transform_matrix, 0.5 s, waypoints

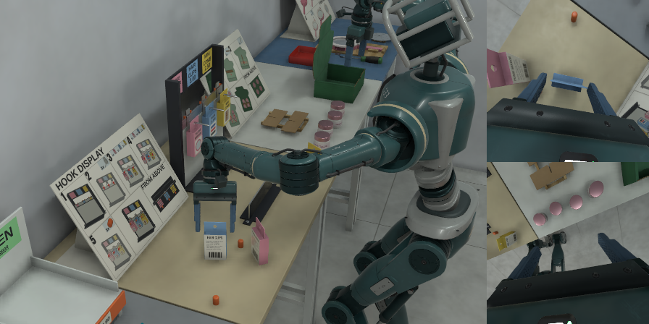R 361 -313 304, 6 0 -100, 0 -100 0, 110. L 388 511 97, -22 36 -91, 86 50 -1, 79. Base. Camera -327 1545 1056, 45 -73 -52, -85 -52 1
right matrix: 0.998 -0.004 0.061 0.361 -0.004 -1.000 0.004 -0.313 0.061 -0.005 -0.998 0.304; gripper: 0.110
left matrix: -0.453 0.864 -0.219 0.388 0.784 0.503 0.364 0.511 0.425 -0.007 -0.905 0.097; gripper: 0.079
base: 0.000 0.000 0.000

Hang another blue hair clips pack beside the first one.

right matrix: 0.998 -0.004 0.061 0.361 -0.004 -1.000 0.005 -0.313 0.061 -0.005 -0.998 0.304
left matrix: -0.456 0.864 -0.212 0.386 0.782 0.503 0.368 0.514 0.425 0.002 -0.905 0.074; gripper: 0.052
